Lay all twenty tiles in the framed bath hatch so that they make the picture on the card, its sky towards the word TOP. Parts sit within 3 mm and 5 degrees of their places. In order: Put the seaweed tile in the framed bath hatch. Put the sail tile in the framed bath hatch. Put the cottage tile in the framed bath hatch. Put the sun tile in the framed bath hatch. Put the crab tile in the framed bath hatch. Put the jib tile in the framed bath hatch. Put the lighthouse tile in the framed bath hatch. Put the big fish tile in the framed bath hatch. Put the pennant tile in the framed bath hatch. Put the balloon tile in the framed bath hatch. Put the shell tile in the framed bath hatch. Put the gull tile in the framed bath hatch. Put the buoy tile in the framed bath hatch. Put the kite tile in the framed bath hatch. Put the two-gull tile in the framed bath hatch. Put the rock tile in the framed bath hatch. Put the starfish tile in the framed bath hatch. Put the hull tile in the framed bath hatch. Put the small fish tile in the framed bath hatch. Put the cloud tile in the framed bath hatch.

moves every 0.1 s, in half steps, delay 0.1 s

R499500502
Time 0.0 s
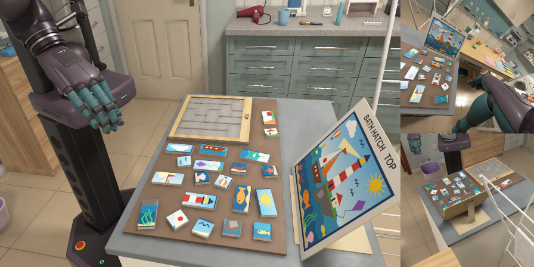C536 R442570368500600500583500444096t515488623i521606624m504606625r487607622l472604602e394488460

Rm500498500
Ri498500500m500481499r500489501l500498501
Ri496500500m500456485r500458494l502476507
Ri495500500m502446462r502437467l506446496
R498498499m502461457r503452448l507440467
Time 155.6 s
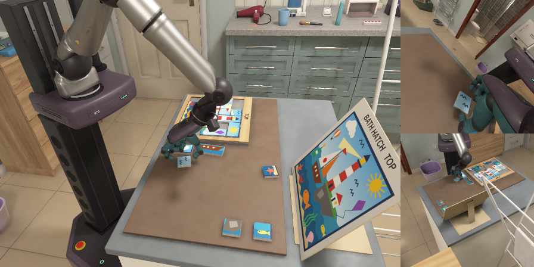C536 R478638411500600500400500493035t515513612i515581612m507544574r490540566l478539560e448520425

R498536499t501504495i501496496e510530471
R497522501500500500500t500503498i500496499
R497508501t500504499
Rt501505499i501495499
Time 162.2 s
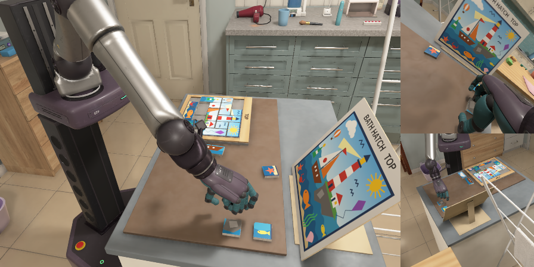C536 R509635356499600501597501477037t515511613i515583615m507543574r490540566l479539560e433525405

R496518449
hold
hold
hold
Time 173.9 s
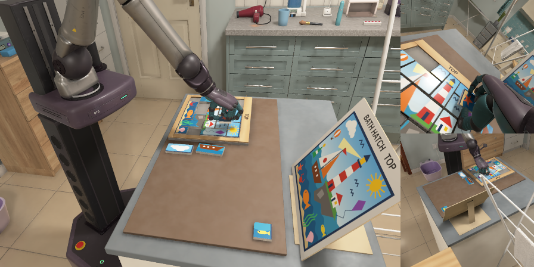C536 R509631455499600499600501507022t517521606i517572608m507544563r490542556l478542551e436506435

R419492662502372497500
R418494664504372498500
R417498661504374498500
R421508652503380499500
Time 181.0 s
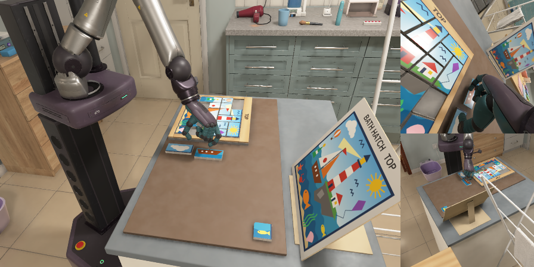C536 R490635427474594478593519470037t515511613i515583614m506543574r490540566l479539560e442504473

R502474494518472488500
R503478492517468490500
R504484491516466491500
R504486491516466491500
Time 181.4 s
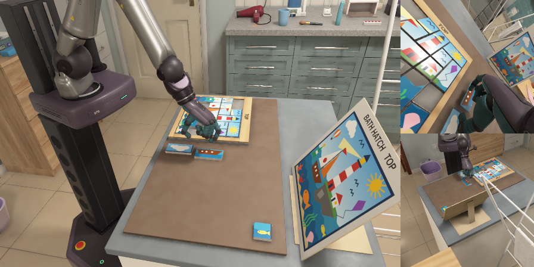C536 R490632426482597484598516486037t515511613i515583614m506543574r490540566l479539560e432499449

R504486491517466492500
R502488489517466492500
R502490489517462492500
R503494488518450491500e429548355
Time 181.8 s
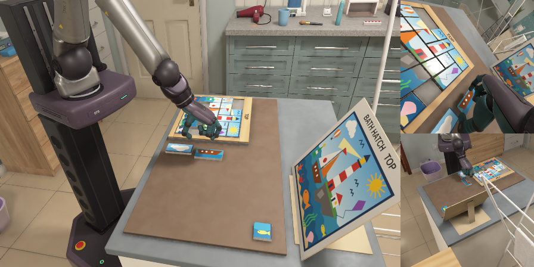C536 R491630425488599489599513506037t515511613i515583614m506543574r490540566l479539560e423501429

R506498485519438486500e426566349
R507500483521430483500
R511504481519416486500
R515514478514398490500
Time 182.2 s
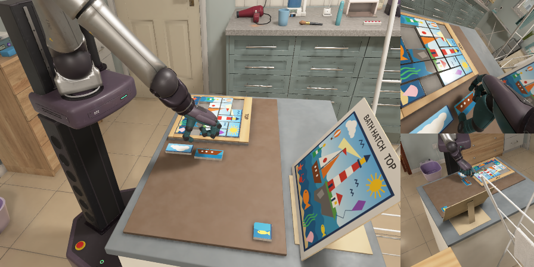C536 R493631423496600496592505539037t515511613i515583614m506543574r490540566l479539560e413512406

R516522477508388496500
R516530477504386498500
R512530479502402501500
R509530487502424501500
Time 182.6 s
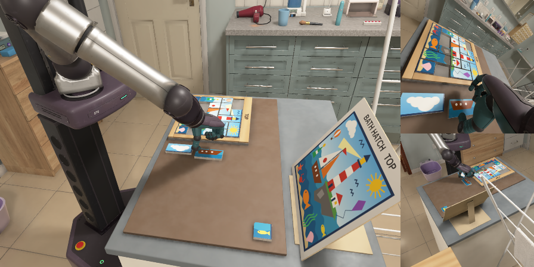C536 R496633420501600500560500580037t515511613i515583614m506543574r490540566l479539560e414524396

R504522491499452502500
R501514496500474500500
hold
hold
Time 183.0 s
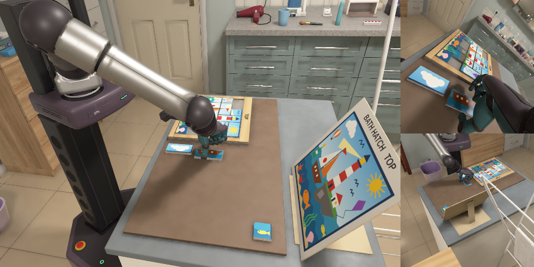C536 R497637418500600500529500596037t515511613i515583614m506543574r490540566l479539560e421534392

hold
R499498502
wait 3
R499498502
hold
hold
R500520500500492500500t501505494i501495493
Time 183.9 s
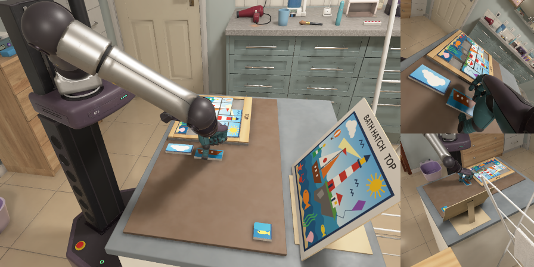C536 R497637418500600500528500596037t515511613i515583614m506543574r490540566l479539560e421534392

R501536498500484500500
R501538498500484500500t501504495i501496495
Rt500504498i500496499
Rt500505499i500495500
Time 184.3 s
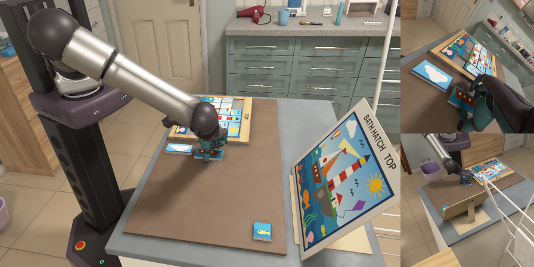C536 R498642418500600500522500598029t516516607i516577607m506543574r490540566l479539560e424538391

Rt500505500i500495501
Rt500499500i501495500
Rt500500499i500499500
R499498502t501504499i501496498m501500498r500500498l500500498
R497494501t501509498i501493497m501500497r500500497
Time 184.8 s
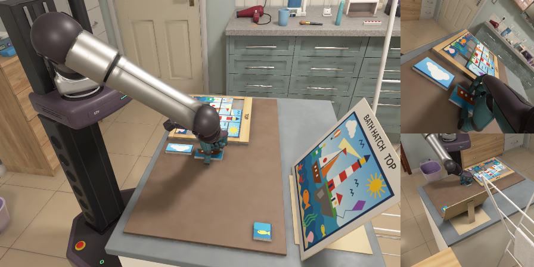C536 R497643418500600500521500598024t516518606i517572608m506543574r490540566l479539560e425538391

R497482501t500509498i501492497m500500497r500500497l501500497
R498468503500502500500t500509498i501491497m500500497r500500497
R497460522500514500500t501510498m500500497r500500497l501500497
R495454547500530500500m500500497r500500497
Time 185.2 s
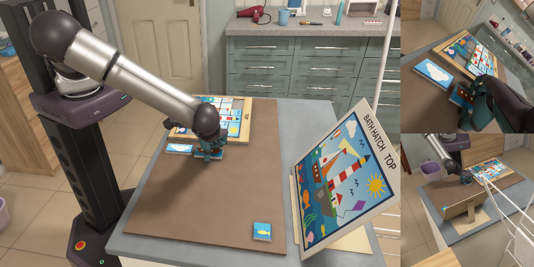C536 R497640418500600500522500598022t516520606i517572607m506543570r490540562l479539556e423536392

R493456589500558500500i502490497m500500497r500500497l500500498
R491460627500584500500m500500497r500501497l500500498
R488468661500606500500
R484474677500618500500t500510497m500500497l500501498
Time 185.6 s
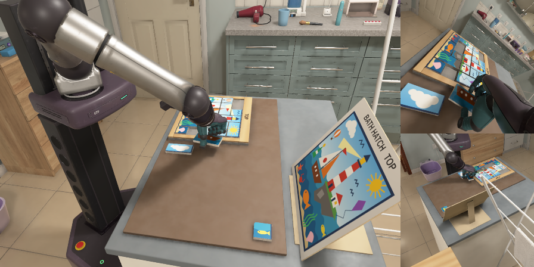C536 R497633433500600500551500586022t517520607i517572608m506543566r491540558l479539553e420522400

R481482673500618500500m500501498r499501499
R482488662501612498500e562410658
R484496649501606498500e573438656
R483508643498602499500m500501499r500501499l500501499e589470647
